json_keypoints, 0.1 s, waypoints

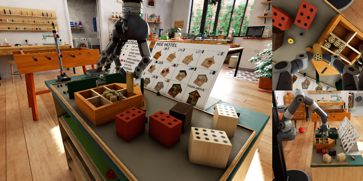R 527 31 188, -2 5 -100, -41 91 5, 22, tips 0 -24 176, 30 107 170, 0 21 178, -30 107 170. Camera 186 -328 309, 67 65 -36, 69 -72 0
{"arm": {"points": [529.1, 24.6, 307.5, 535.7, 11.7, 186.6, 518.7, 49.9, 188.8], "thumb": [0.0, -23.7, 175.9], "index": [30.3, 107.2, 169.8], "middle": [0.0, 21.5, 178.0], "ring": [-30.3, 107.1, 169.8]}}

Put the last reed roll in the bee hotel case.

{"arm": {"points": [519.6, 83.7, 302.5, 523.6, 78.6, 182.0, 509.4, 100.9, 183.5], "thumb": [0.0, -21.2, 175.3], "index": [30.3, 111.3, 166.8], "middle": [0.0, 16.1, 176.8], "ring": [-30.3, 111.6, 166.8]}}
